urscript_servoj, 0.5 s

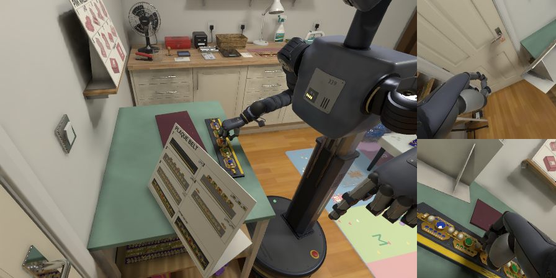R joints -42 20 -4 138 -15 -45 38, 335 -246 58, 30 2 -95, 94 -16 30, 0, tips 22 44 81, 17 48 124, 6 44 75, -10 41 66, -22 38 60. L joints 68 95 -36 127 91 -83 34, 397 384 414, 0 0 -100, -100 0 0, 0, tips 33 -78 94, 28 -110 121, 5 -40 64, -10 -38 59, -22 -37 55. Torso joints 774. Base. Camera 729 474 718, -31 -72 -62, -93 37 3
servoj([-0.7282, 0.3433, -0.0663, 2.4161, -0.2552, -0.7933, 0.6617]) # right
rq_move(255) # right
set_thumb([0.022, 0.044, 0.081]) # right
set_index([0.017, 0.048, 0.124]) # right
set_middle([0.006, 0.044, 0.075]) # right
set_ring([-0.010, 0.041, 0.066]) # right
set_little([-0.022, 0.038, 0.060]) # right
servoj([1.1947, 1.6636, -0.6336, 2.2176, 1.5810, -1.4555, 0.5917]) # left
rq_move(255) # left
set_thumb([0.033, -0.078, 0.094]) # left
set_index([0.028, -0.110, 0.121]) # left
set_middle([0.005, -0.040, 0.064]) # left
set_ring([-0.010, -0.038, 0.059]) # left
set_little([-0.022, -0.037, 0.055]) # left
set_torso([0.774])
set_base([0.000, 0.000, 0.0000])

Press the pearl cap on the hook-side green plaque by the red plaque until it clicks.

servoj([-0.7243, 0.3210, -0.0722, 2.3444, -0.2778, -0.7254, 0.6693]) # right
set_thumb([0.021, 0.044, 0.081]) # right
set_middle([0.006, 0.044, 0.074]) # right
servoj([1.1941, 1.6565, -0.6320, 2.2159, 1.5770, -1.4607, 0.5940]) # left
set_index([0.028, -0.109, 0.122]) # left
set_middle([0.006, -0.040, 0.065]) # left
set_ring([-0.010, -0.038, 0.058]) # left
set_base([0.000, 0.000, -0.0003])
